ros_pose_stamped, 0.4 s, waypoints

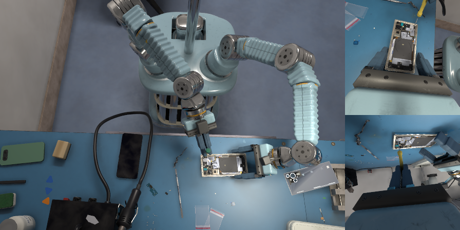R 575 37 98, 76 30 -57, -36 93 1, 8. L 601 157 23, 4 -74 -67, -100 -6 0, 77. Camera 754 -78 930, -34 0 -94, -3 100 1
right_pose: {position: {x: 0.5751, y: 0.0373, z: 0.0983}, orientation: {x: -0.161, y: 0.871, z: 0.089, w: 0.455}}
right_gripper: {position: 0.0078}
left_pose: {position: {x: 0.6011, y: 0.1566, z: 0.0230}, orientation: {x: 0.664, y: -0.626, z: 0.297, w: 0.280}}
left_gripper: {position: 0.0773}

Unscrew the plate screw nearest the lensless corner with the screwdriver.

right_pose: {position: {x: 0.5770, y: 0.0363, z: 0.0948}, orientation: {x: -0.275, y: 0.846, z: 0.143, w: 0.434}}
right_gripper: {position: 0.0002}
left_pose: {position: {x: 0.6011, y: 0.1565, z: 0.0232}, orientation: {x: 0.664, y: -0.626, z: 0.297, w: 0.281}}
left_gripper: {position: 0.0675}
